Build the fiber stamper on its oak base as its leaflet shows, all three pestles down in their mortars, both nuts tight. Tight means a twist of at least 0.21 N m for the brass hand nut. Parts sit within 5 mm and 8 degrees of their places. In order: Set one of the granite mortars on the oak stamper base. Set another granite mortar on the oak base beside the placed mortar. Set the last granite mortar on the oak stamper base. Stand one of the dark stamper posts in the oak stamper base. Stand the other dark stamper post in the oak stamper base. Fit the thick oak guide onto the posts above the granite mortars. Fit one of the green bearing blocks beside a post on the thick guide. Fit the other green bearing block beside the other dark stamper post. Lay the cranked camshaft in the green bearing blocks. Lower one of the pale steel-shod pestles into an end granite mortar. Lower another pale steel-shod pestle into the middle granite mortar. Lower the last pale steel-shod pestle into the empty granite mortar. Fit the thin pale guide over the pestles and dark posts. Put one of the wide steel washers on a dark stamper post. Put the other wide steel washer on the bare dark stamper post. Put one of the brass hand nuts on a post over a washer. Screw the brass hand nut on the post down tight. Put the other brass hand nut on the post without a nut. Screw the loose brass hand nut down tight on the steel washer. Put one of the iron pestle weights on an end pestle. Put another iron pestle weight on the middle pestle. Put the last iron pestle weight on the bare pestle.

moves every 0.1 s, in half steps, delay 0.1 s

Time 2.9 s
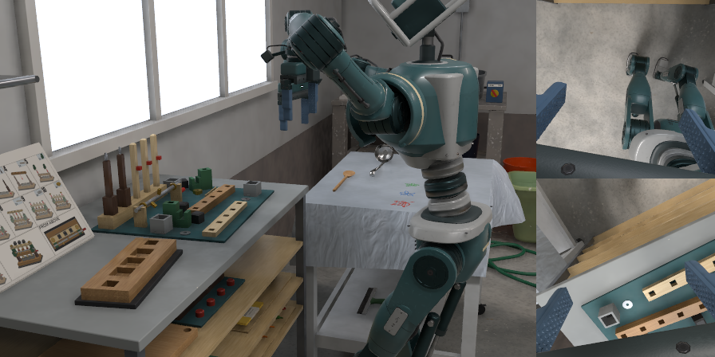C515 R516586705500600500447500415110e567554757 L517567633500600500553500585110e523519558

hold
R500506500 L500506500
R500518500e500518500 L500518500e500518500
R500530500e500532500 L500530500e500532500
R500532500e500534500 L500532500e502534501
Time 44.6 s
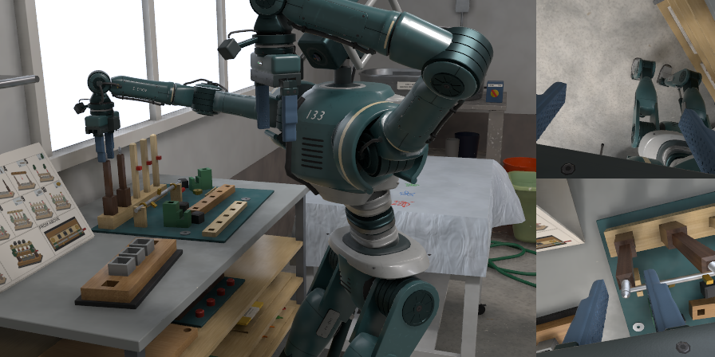C515 R382605686500600500527500596036e454565702 L502554508500600500465500594110e569523485

R500536500
R500524500
hold
R500504500
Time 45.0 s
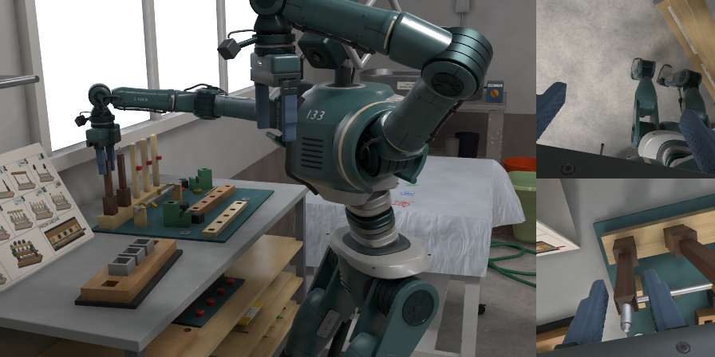C515 R381613686500600500527500596036e454568703 L502554508500600500465500594110e569523485

hold
R501500498500500500471
hold
R500500500
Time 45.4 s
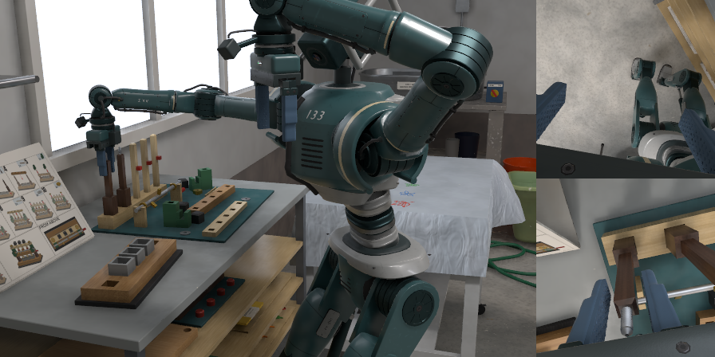C515 R382614685500600500527500596027e455568703 L502554508500600500465500594110e569523485

hold
hold
hold
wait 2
R500470500
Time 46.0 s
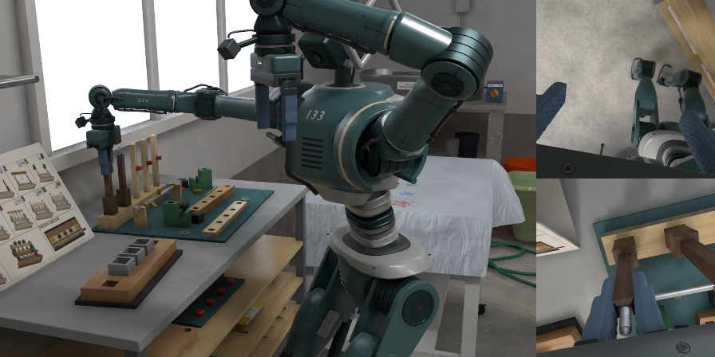C515 R381614686500600500527500596015e455568703 L502554508500600500465500594110e569523485

R500438496
R505420480500492500500
R510420458500484500500
R517446429498472499500
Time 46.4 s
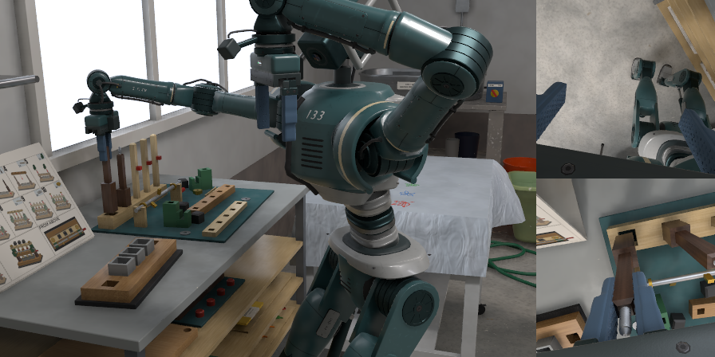C515 R382601683500600500523500597015e453565701 L502554508500600500465500594110e569523485

R524476405500462500500e488490484
R527494398501458498500e489490482
R527496396500458500500e485494478
R528494394498458499500
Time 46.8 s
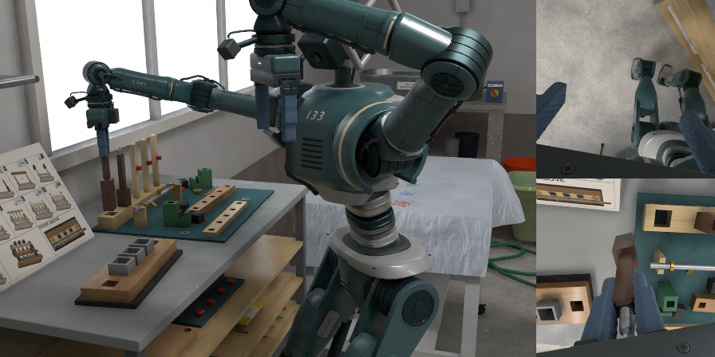C515 R388595660500600501491499600015e450561696 L502553508500600500465500594110e569523485

R527496396498458499500
R526496397500460500500
R525496395500460500500
R525496395500458500500
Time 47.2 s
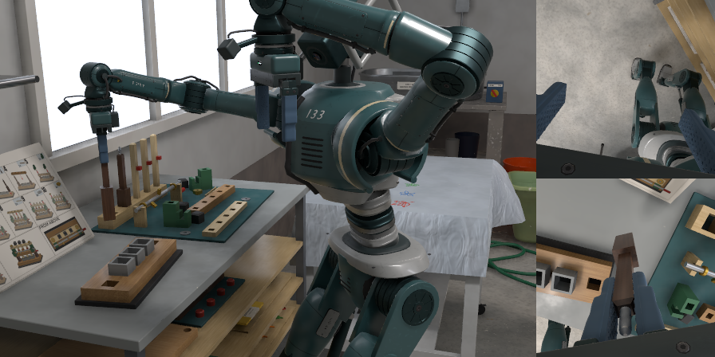C515 R393595637500600501461499592015e445561687 L502554508500600500465500594110e569523485

R527496396498458499500
R527494396498458499500e481480441
R527494396500458500500e484472436
R526494397500458500500e485478429
